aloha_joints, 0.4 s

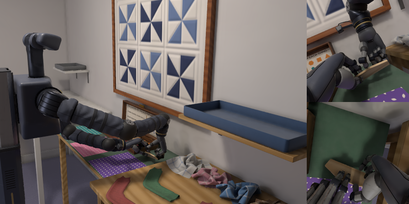R joints 64 26 -67 57 71 -91 52, 581 -187 43, -64 30 -71, 64 -30 -71, 26, tips 16 19 107, 17 75 108, 6 45 62, -11 43 56, -22 42 51. L joints 30 -2 -68 78 -49 -55 97, 578 -150 48, 64 -30 -71, -76 -6 -65, 1, tips 15 -39 124, 24 -54 125, 6 -54 126, -10 -40 61, -21 -40 55. Torso joints 631. Base. Camera -215 -1473 705, 52 82 -23, 85 -53 1
[0.530, -0.032, -1.192, 1.356, -0.860, -0.967, 1.690, 0.01, 0.015, -0.039, 0.124, 0.024, -0.054, 0.125, 0.006, -0.054, 0.126, -0.010, -0.040, 0.061, -0.021, -0.040, 0.055, 1.124, 0.451, -1.163, 0.995, 1.238, -1.597, 0.911, 0.27, 0.016, 0.019, 0.107, 0.017, 0.075, 0.108, 0.006, 0.045, 0.062, -0.011, 0.043, 0.056, -0.022, 0.042, 0.051, 0.631, 0.000, 0.000, 0.000]

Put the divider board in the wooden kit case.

[0.530, -0.031, -1.192, 1.356, -0.860, -0.967, 1.690, 0.00, 0.017, -0.057, 0.117, 0.022, -0.047, 0.122, 0.006, -0.045, 0.121, -0.010, -0.041, 0.057, -0.021, -0.041, 0.052, 1.124, 0.451, -1.162, 0.995, 1.238, -1.597, 0.910, 0.29, 0.015, 0.017, 0.107, 0.017, 0.077, 0.108, 0.006, 0.045, 0.063, -0.010, 0.043, 0.056, -0.022, 0.042, 0.051, 0.631, 0.000, 0.000, 0.000]
